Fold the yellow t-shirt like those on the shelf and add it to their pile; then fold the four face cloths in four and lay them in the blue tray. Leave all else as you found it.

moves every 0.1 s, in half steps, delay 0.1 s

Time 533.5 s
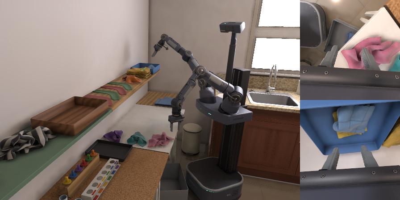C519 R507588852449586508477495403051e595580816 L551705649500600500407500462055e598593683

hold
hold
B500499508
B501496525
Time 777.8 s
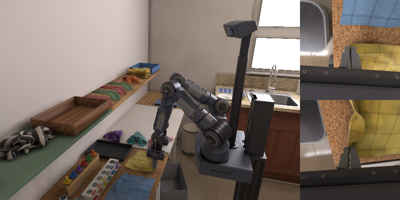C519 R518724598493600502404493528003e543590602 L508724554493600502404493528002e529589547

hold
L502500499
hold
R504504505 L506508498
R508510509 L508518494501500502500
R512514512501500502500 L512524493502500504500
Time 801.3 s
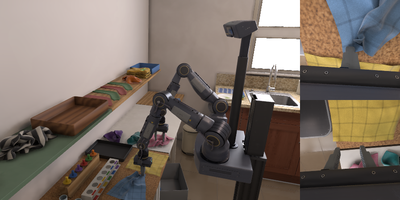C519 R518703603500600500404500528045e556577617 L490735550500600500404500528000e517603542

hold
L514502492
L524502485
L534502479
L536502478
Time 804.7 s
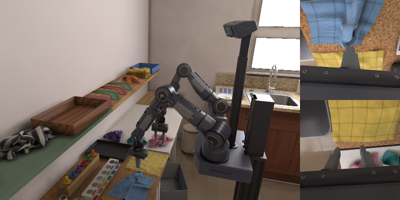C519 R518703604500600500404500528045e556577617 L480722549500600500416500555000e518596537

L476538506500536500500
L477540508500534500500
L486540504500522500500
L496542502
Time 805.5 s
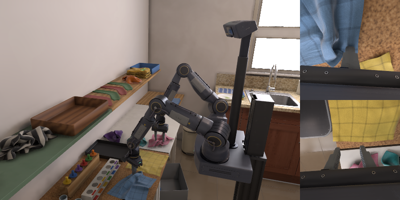C519 R518703603500600500404500528045e556577617 L475735551500600500431500572000e512608536

L502502499
hold
hold
L487502501501488502500e499512507
L474502500501476502500e498518510
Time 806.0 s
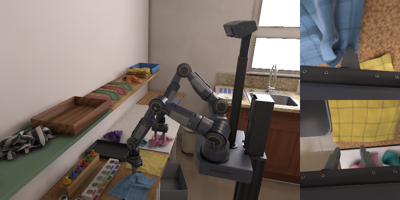C519 R518703603500600500404500528045e556577617 L475735551500600500429500571000e512609536

L461502501501470502500e497522508
L461502501500472500500
L463502500500472500500
L463502500500470500500
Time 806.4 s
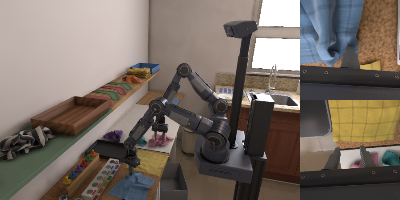C519 R518703604500600500404500528045e556577617 L469735551501600500418501558000e512613537

L463502500501470502500
L461502499501470502500
L461502499499470503500
L465502500500470500500
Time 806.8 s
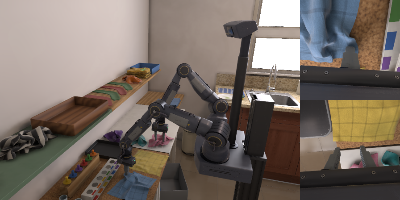C519 R518703603500600500404500528045e556577617 L460735551501600500407501537000e510618538

L463502500501472502500
L465500500501474502500
L478490500501482502500
L492478497
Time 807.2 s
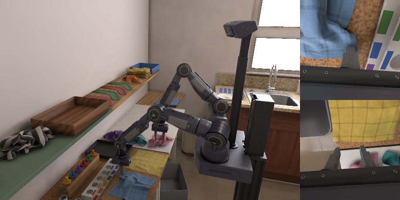C519 R518703604500600500404500528045e556577617 L454735551500600500402500520000e509622538

L503458486500504500500
L507444471498510501500
L508438462500512500500
L509442459500512500500e508446479
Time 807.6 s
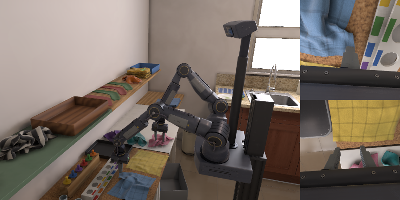C519 R518703603500600500404500528045e556577617 L454726548500600500403500524000e510612534

L510450446e506452473
L510458433e505454465
L509460420
L510466426
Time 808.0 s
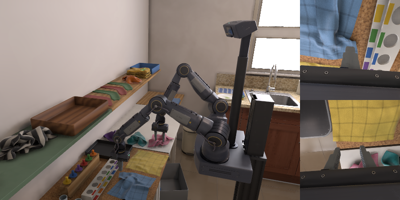C519 R518703603500600500404500528045e556577617 L456716534500600500404500528000e512602527

L508478453
L505490481
hold
hold
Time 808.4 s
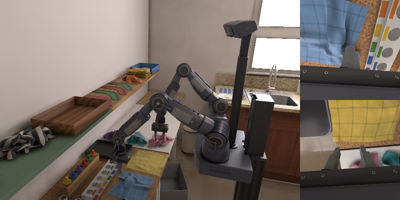C519 R518703603500600500404500528045e556577617 L457713527500600500404500528000e512599523

hold
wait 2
L503498503
hold
hold
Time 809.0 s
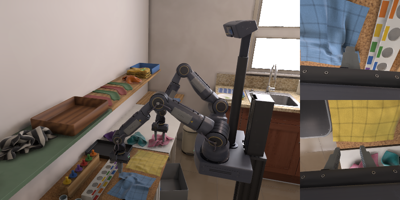C519 R518703603500600500404500528045e556577617 L457713528500600500404500528000e512599524

hold
L484520478
L469540457
L459554444
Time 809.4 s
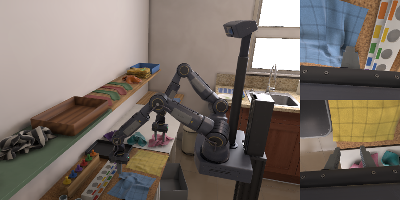C519 R518703604500600500404500528045e556577617 L454717524501600500404500528000e509603521

L458552446
L459552446
L463552448
L476550469
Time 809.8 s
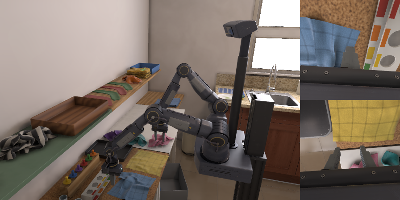C519 R518703603500600500404500528045e556577617 L445728513501600500404501528000e504618514

L493544488
L502530499
L503512501
L501504502
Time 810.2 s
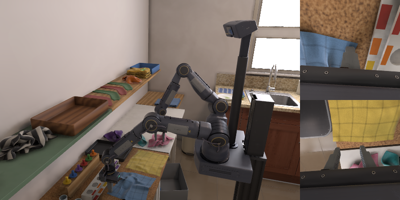C519 R518703603500600500404500528045e556577617 L444735511500600500404500528000e503624513

L503502501
L503502501
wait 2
L495502487
L489502474
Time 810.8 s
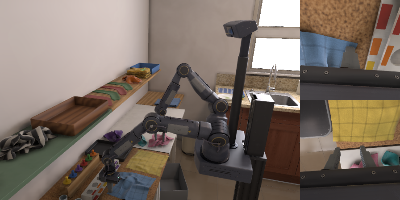C519 R518703603500600500404500528045e556577617 L443735511500600500404500528000e503625512

L485502465
L486502462
L486502462
L486502462
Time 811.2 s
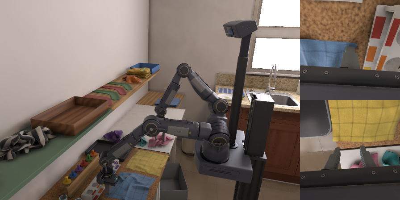C519 R518703604500600500404500528045e556577617 L440735505500600501404500528000e502628508

L486502462
L487500464
L493490475
L502478488e502486504
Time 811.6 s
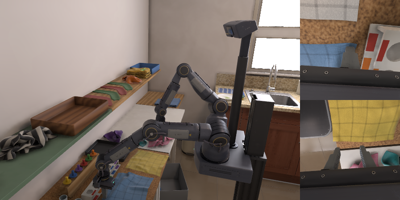C519 R518703603500600500404500528045e556577617 L437735498500600501404500528000e502632504

L519466498
L534460503
L543456503
L546460502
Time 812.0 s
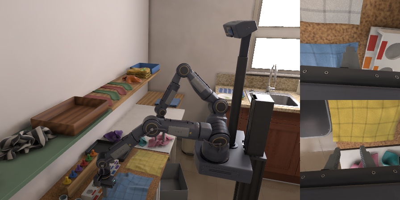C519 R518703603500600500404500528045e556577617 L442728498500600500404500528000e503619505

L563474499
L583488495
L595496494
L597498493
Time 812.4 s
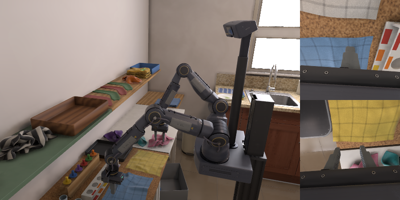C519 R518703603500600500404500528045e556577617 L457724497500600500404500528000e507605505

L595500492e520454496
L595498492e519458494
L595498492e518462492
L588498493
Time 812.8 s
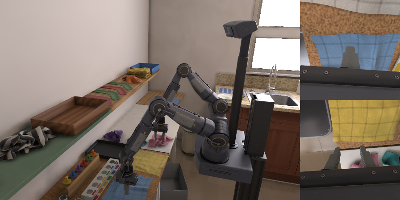C519 R518703603500600500404500528045e556577617 L474724496500600500404500528000e511595503

L561500496
hold
hold
hold
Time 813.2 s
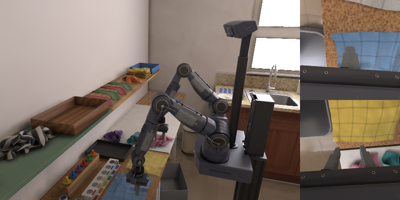C519 R518703603500600500404500528045e556577617 L484724495500600500404500528000e513593502

hold
L535522496
L562544493
L556552494
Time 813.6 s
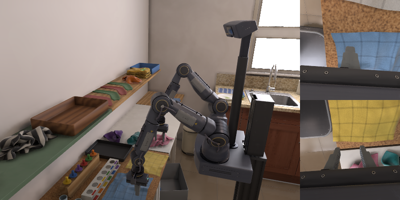C519 R518703603500600500404500528045e556577617 L488727495500600500404500528000e512595500

L522538500
L503522501
L501512502
L501504502
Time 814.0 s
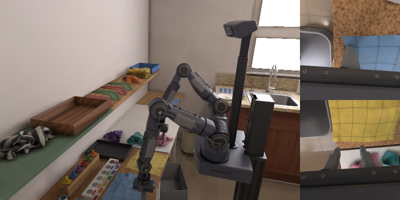C519 R518703603500600500404500528045e556577617 L492735494500600500404500528000e509600498

L503504501
hold
hold
L503502486
L503502471
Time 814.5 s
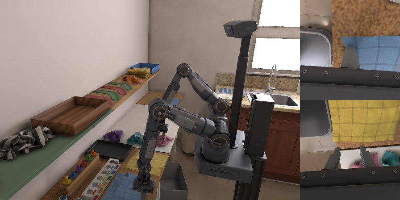C519 R518703603500600500404500528045e556577617 L492735494500600500404500528000e509600498

L504502459
L503502457
L503502457
L502500460
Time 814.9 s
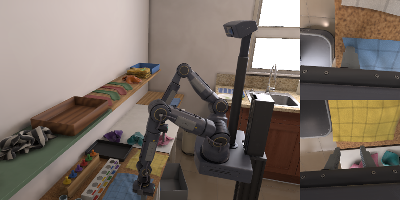C519 R518703603500600500404500528045e556577617 L492735487500600501404500528000e510600491

L503492471
L502478488
L505458513
L507444532
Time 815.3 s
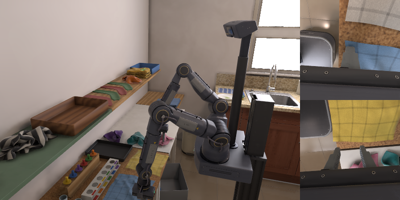C519 R518703603500600500404500528045e556577617 L493731484500600500404500528000e512597490

L510440539
L513440545500500500510e525448548
L516450563
L519458585500500500518
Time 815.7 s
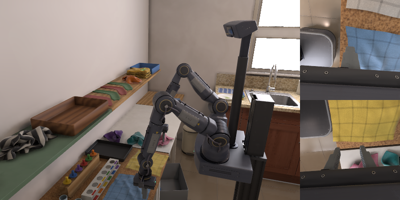C519 R518703603500600500404500528045e556577617 L494721491500600500404500528000e517586499

L521464595
L522466597500500500512
L521466595
L523464599500502500509
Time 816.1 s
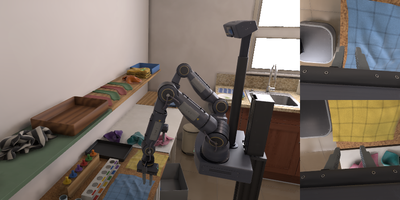C519 R518703603500600500404500528045e556577617 L499713513500600500404500528027e523579514

L521464595
L523466595500500500509e546478576
L522464597e550480576
L521466589e549484564
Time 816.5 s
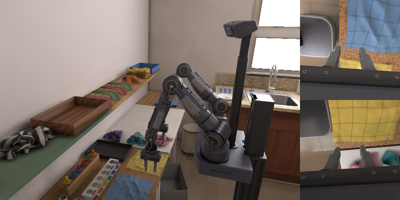C519 R518703603500600500404500528045e556577617 L503706532500600500404500528045e533574530

L514478557
L507492521
hold
hold
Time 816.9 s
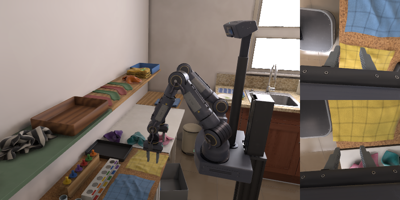C519 R518703604500600500404500528045e556577617 L505703540500600500404500528045e537573534

hold
hold
B503497502
B512489510
B524477519
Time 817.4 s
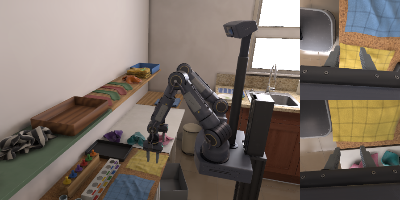C519 R517703604500600500404500528045e554577618 L504703540500600500404500528045e536573535

B534469527
B538465530
B536467528
B527475521
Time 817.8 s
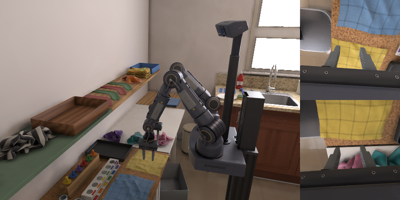C519 R503703613500600500402500520045e538577630 L495703548500600500402500520045e527573546

B514487512
hold
hold
hold
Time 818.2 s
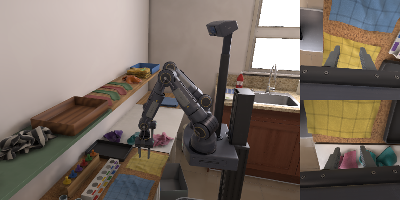C519 R498703615500600500402500517045e535576632 L492703550500600500402500517045e525573548

hold
hold
hold
hold
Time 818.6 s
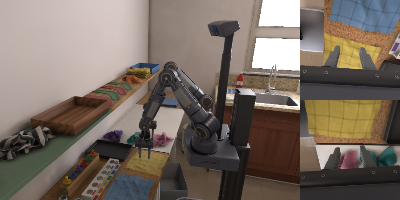C519 R498703615500600500402500518045e534577633 L492703550500600500402500517045e525573548

R498498516504484500503
R494496533507470501506
R492496543510464502500
R495496544510462502509
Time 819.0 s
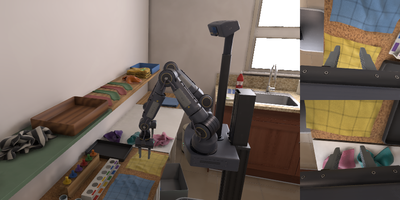C519 R497703620499600504400499501050e535577634 L492703550500600500402500517045e525573548

R495496544512460502500
R492496543510462502503
R491498541510464502500
R492498543510462502503
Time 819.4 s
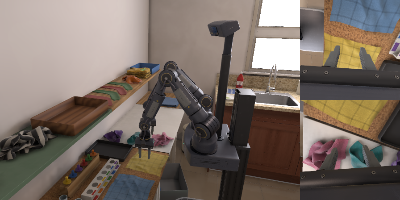C519 R495702629496599510403499474057e536577637 L492703550500600500402500517045e525573548

R494496542512462502500
R491496541510462502503
R484496535509462505500
R478500529508464508500
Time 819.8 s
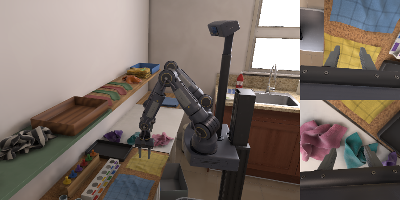C519 R493702637491598515414500449063e537576640 L492703550500600500402500517045e525573548

R474500526508464508500
R473502524508464508505e497508519
R472500525506464508500e499508522
R472500525506464508500e500508520
